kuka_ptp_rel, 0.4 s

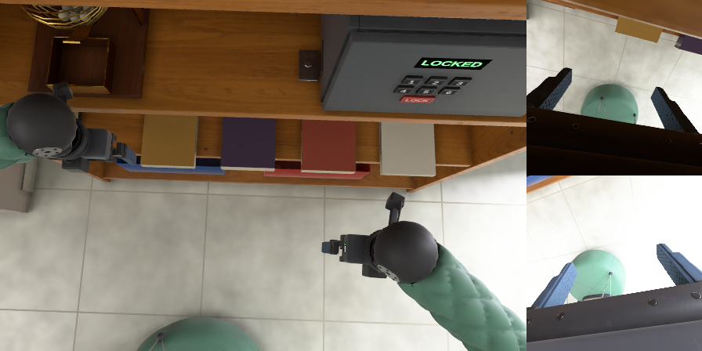R joints 31 77 -29 134 88 -95 53, 522 -388 750, 0 12 -99, -4 -99 -12, 110. L joints 82 42 -78 116 87 -99 73, 680 113 791, 0 0 -100, 0 -100 0, 110. Torso joints 431. Camera 520 -206 1550, 18 1 -98, 3 -100 0

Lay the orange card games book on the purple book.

R: PTP_REL {A1 -10.31, A2 3.53, A3 2.21, A4 -5.37, A5 5.84, A6 21.92, A7 -3.32}
